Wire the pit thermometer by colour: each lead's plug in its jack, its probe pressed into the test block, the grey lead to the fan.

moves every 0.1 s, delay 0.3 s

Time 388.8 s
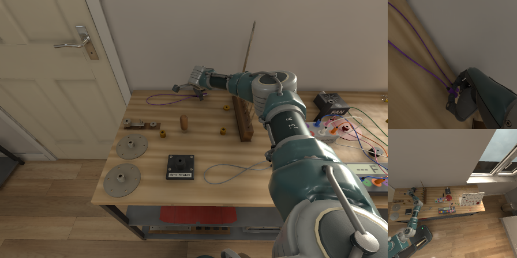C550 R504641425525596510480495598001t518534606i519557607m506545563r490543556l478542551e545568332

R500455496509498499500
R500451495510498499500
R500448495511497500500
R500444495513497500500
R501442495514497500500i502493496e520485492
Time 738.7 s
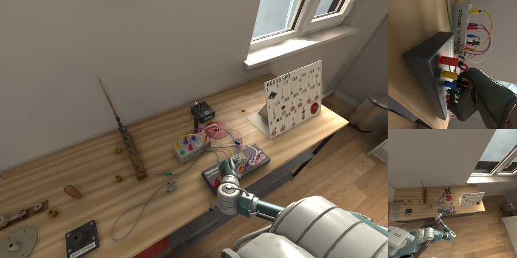C549 R541673340570559540451499587000t515536606i518557609m506545563r490543556l478542551e588614262

R500511497
R500513497
hold
R500511498
R501511498
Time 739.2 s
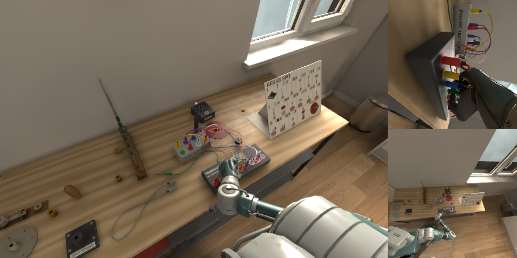C549 R541674340570559541451498587000t514536605i518557609m506545563r490543556l478542551e588615262

hold
hold
R500505498t507524484i506475481
R499501499t505514492i503486489m500500503r500499502l501498502
R499500499t503499500i500502497m500498507r500498506l501497504
Rt502491501i499511499m500499508l501498507
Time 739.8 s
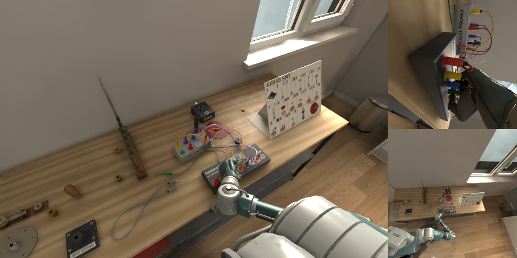C549 R541674340569559541451498587000t514536605i518557609m506545563r490543556l478542551e588615262

Rt502489501i498512499m500499509r500499504l500499506
R499500500t501489502i498510501m500500506r500500502
R499497500499501501500t500496500i499503500m500501507r500500502
R498492499498502503500m500502506r500500502l500500501
R496485499496504506500r500500502
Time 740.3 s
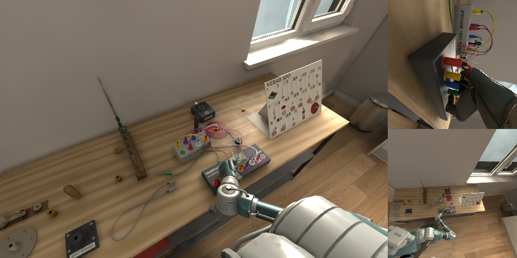C549 R541674339570560540451500587010t517529606i518566607m506543570r490541562l479539557e588615261

R492480499495505509500t500501500i500499500r500500502
R485474500493507513500m500500499
R478471500492509517500r500499501e496502509
R470470501491511521500m500500498r500499501
R464471501490512524500m500500498
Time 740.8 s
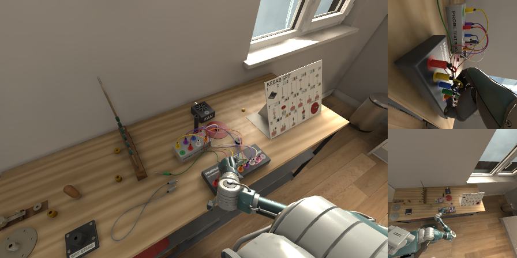C550 R539669338566567533455500589016t517525606i517569607m506544578r490541565l478539559e589613262

R456477501490512526500
R452483500491512527500
R456492500494511523500
R465498500496509518500
R471502499497507515500
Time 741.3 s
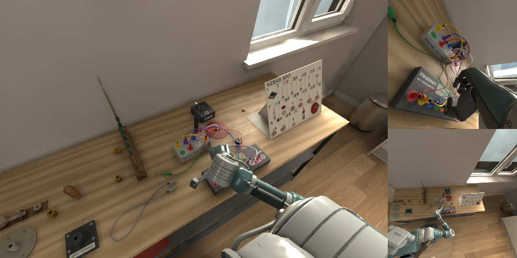C550 R523656338541591511471501596015t517526606i517568608m506544575r490540566l478539559e581620266

R472503499497507515500
R472506498498507515500e482510493
R472509498499507515500
R473511497499506515500
R472513497499507516500
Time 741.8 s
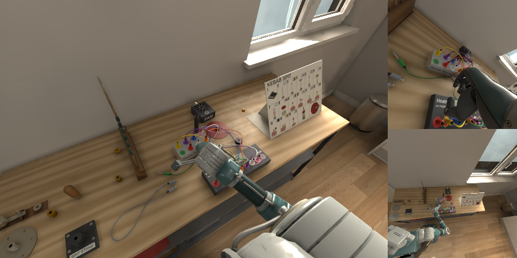C550 R504655338509600500486501599015t517526606i517568608m506544575r490540566l478539559e567629265

R467519496499508519500
R462527495500510522500
R464531495500510522500
R470530495501509519500
R479527496501506515500e494502485
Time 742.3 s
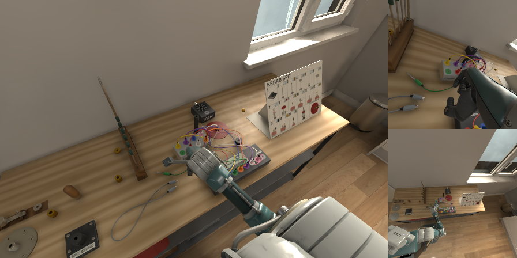C550 R488661338481598498498501600015t517526606i517568608m506544575r490540566l478539559e557635258

R486524496501505511500e503499494
R492518498501503507500e505499499
R495513498501502504500
hold
hold
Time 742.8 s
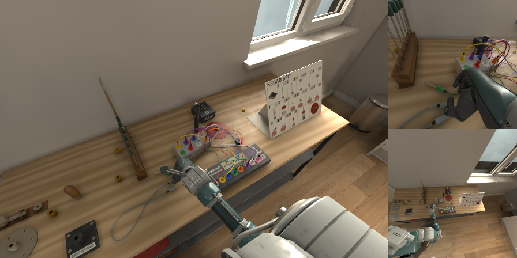C549 R474675337453588504511502599015t517526606i517568608m506544575r490540566l478539559e550637249

hold
R500500499
hold
R498500500
R495500502e500500507
R491501504501501500500e499500512
R488503508501502500500e495501514
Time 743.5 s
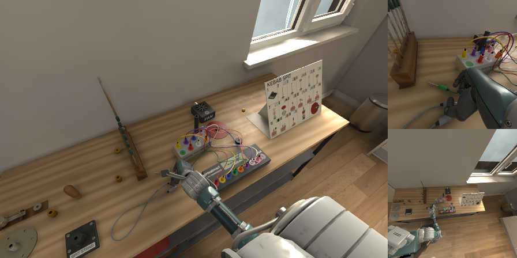C550 R473678337450586505513501599015t517526606i517568608m506544575r490540566l478539559e550637247

R485504509501502501500e491502513
R486506508501502501500e493501514
R490506505e498500512
R495505502e500500508
R498503500500501500500e500500503
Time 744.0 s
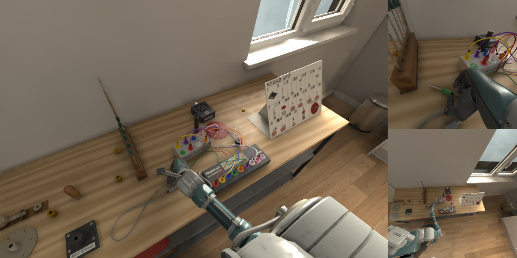C550 R468680340450586507515501599015t517526606i517568608m506544575r490540566l478539559e548638252

hold
R500500499
hold
hold
hold
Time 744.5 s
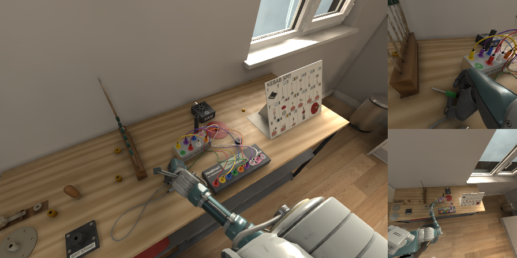C550 R465682342449586508517500599015t517526606i517568608m506544575r490540566l478539559e547638256

hold
R500502499
R500504499
R500506499
R499506499
R499506499
R499505499
R500506499501500500500
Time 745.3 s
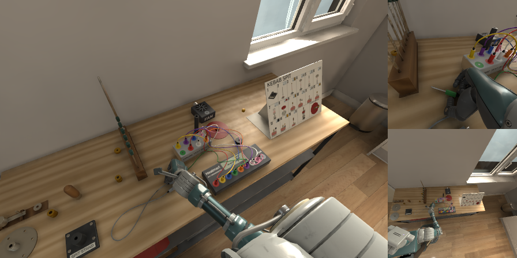C550 R466683342449586508517500599015t517526606i517568608m506544575r490540566l478539559e547638255

R501506499
R500499498500500500500
R500498498m500499499
Rt498499500
hold
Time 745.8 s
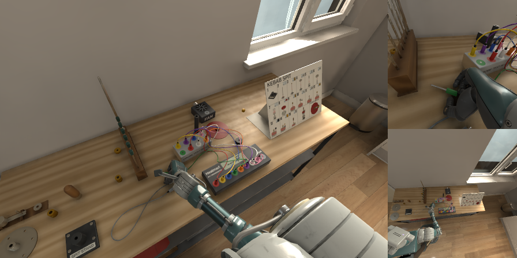C549 R465686342449586509517500599015t519526606i517568607m506544575r490540566l478539559e546638255

Rt499500500
Rm500500501
R500500499
hold
hold
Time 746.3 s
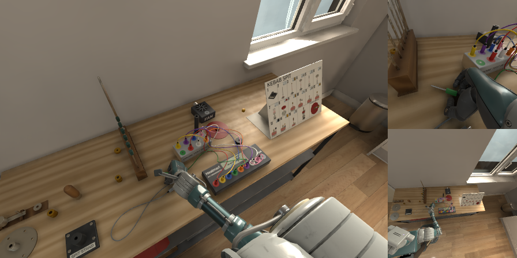C550 R465685342449586508517500599015t517525606i517568607m506543574r490540566l478539559e546638255

R500500499
hold
hold
Rt501504500i501496500
Rt501505500i501495500
hold
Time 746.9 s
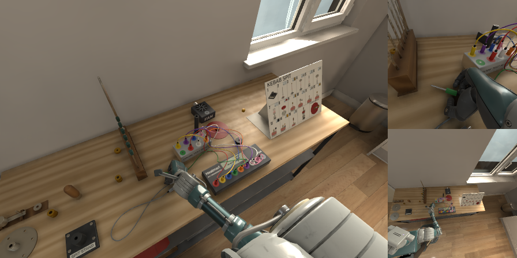C550 R465685342449586508517500599015t517526606i517568607m506543575r490540566l478539559e546638255

Ri500495500
Ri500495500
Rt499501500i500495500
Rt500502500i501495500
Rt500504500i501495500
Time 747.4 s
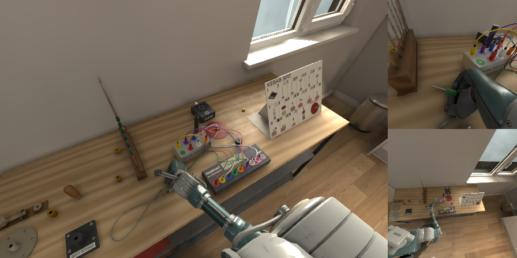C550 R465686342449586508517500599006t518531606i518561608m506543575r490540566l478539559e546638255

Rt500504500i501495500
R500500499t500501499i500498499
Rt501508496i501493496m500500498r500500498l501500499
Rt501514493i502487492m500500497r500500497l501500497
Rt502516492i503485491m500500497
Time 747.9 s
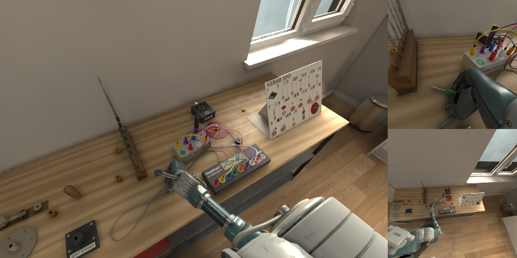C550 R465685342449586509517500599002t518533607i519557609m506543575r490540566l478539559e546638255

Rm500500497r500500497
R500501499t501511494i500490494m500500497r500500497l501500498
Rt501507496i501493496m500500497l501501498
Rm500500497r500500497l500501498
R500500499t501509496i502491495m500500497l500500498
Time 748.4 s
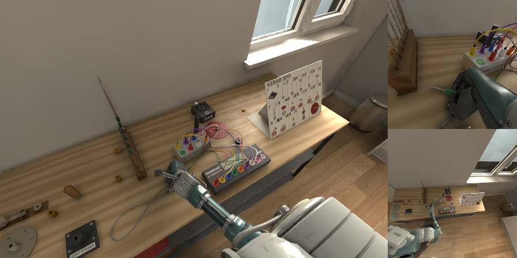C550 R466686342449586509517500599000t518534606i519556608m506543571r490540562l479539556e546638255

Rt501511495i502489494m500500497r500501497l500500498
Rt501512494m500500497l500500498
Rt500508496i501492496m500500497r500501498l500501498
Rt501509495i502491495m500501498r499501498
Rt501511495i502489494m500501498l500501499
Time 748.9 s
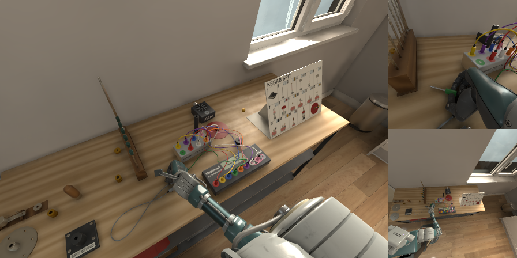C550 R466686342449586509517500599000t518534606i519556608m506543566r491540558l479540553e546638255

Rr499501499l500501499
R499498499500499499500t501508497i501492496m500501498r500501499
R499497499500497497500t501509495i502491495m500501499r500502499
R500492499500494495500t501510495i502490495
R501488500500492493500t500508496i501492496
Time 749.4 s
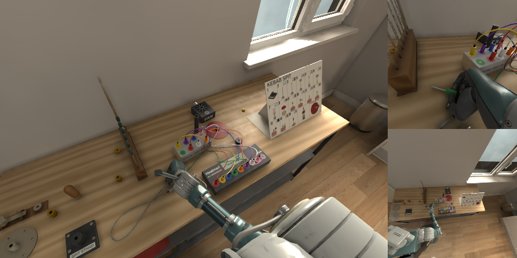C549 R466686342449586509517500599001t518534606i519556608m506544563r490542556l478542551e546638255

R502483500500489489500
R503480500500486486500
R504475501500483483500t501508496
R506473501501480481500i502491495m500500501
R508470502503478479500t501510495i502490494
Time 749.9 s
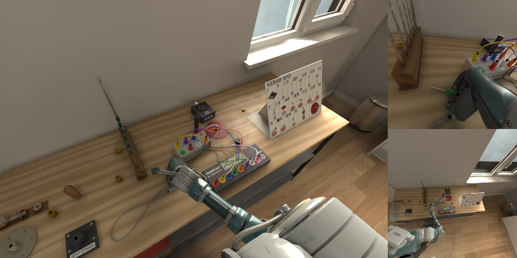C550 R467680342463593501501499600001t517534606i518556608m506545562r490543555l478542551e551636264

R509469502505477478500t502512494i503488493
R510468504507477478500t502513493i503487492
R510469505509476479500t502515492i503486491
R511470507510476480500i503485491e513478533
R511472508512476481500t501511495i502489494e514477530
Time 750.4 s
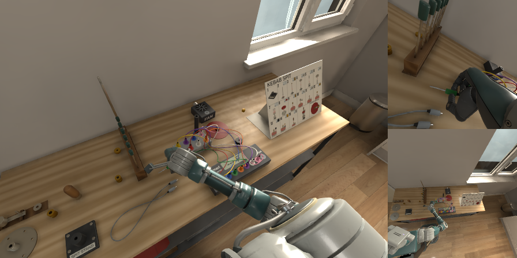C550 R472665343498600500464499593001t517534606i518556608m506545563r490543555l478542551e556629282

R511473510514477482500t501507497i502492496m500500499
R511474512515477483500
R510475515516477484500
R509478517517476486500
R506483518517477488500
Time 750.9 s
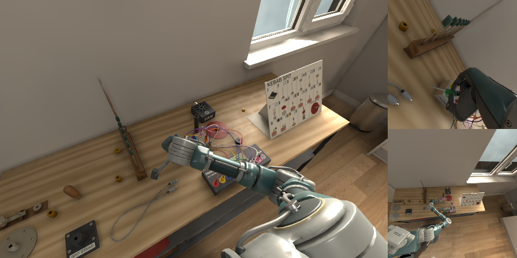C550 R478653348524594523432499574001t517534607i519556608m506545562r490543555l478542551e561620294

R505487518517479491500t501509495i500491495m500500501
R504494517515483493500t501508496i500492496
R503501515513485495500t501510495i500491494
R502508513510488496500t501508496i500492495
R501512511508491497500
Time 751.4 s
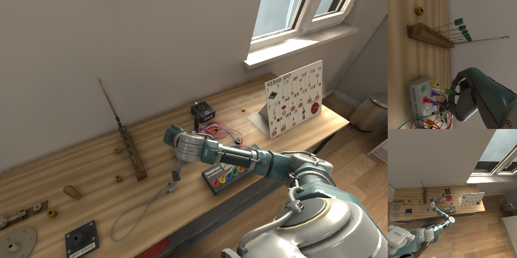C550 R483643359527574562408500540001t518534607i520556608m506545563r490543555l478542551e572608301

R500515508506495499500i501493496
R500517504503497500500
R500516502
R500513501
R500510500501500500500
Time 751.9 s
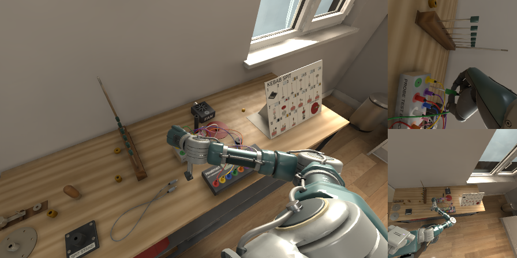C550 R483648365521564573404500528001t518534606i519556608m506545563r490543555l478542551e575606300

R500507499
R500504499
hold
hold
hold
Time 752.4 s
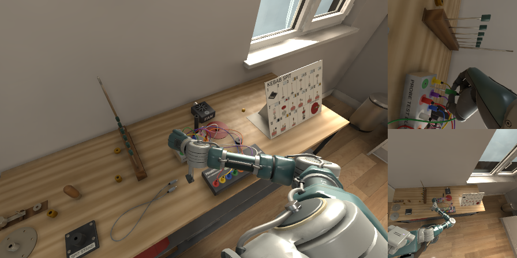C550 R483654366521564574404500527001t518534606i519556608m506545563r490543555l478542551e574609298

hold
R499501499
R499502499
R498504499
R498505499
R498505499
R499504499
R499503499
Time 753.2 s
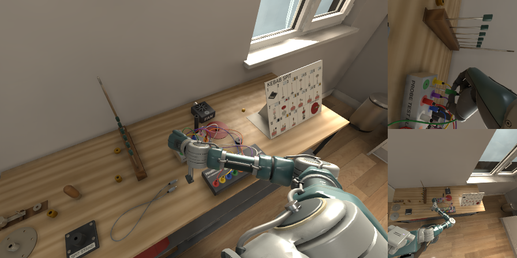C550 R483655366521564574404500527001t518534606i519556608m506545563r490543555l478542551e573609298

R500502498
R500502498
hold
R499501499
R499501498
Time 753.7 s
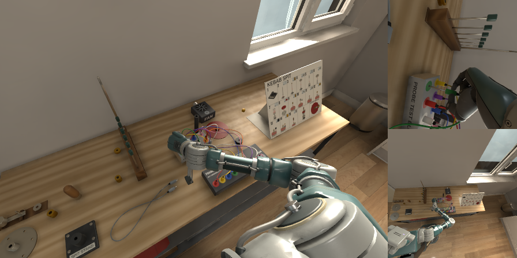C550 R482657366521564574404500527001t518534606i519556608m506545563r490543555l478542551e572611297

R500502498
R500502498
hold
R499501499
R500502498
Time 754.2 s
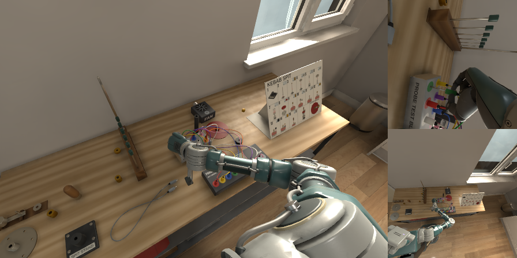C550 R482658366521564574404500527001t518534606i519556608m506545563r490543555l478542551e572611297

R500503498
R500504498
R500504498
R500499499t501509496i502491495
Rt501510495i502490494
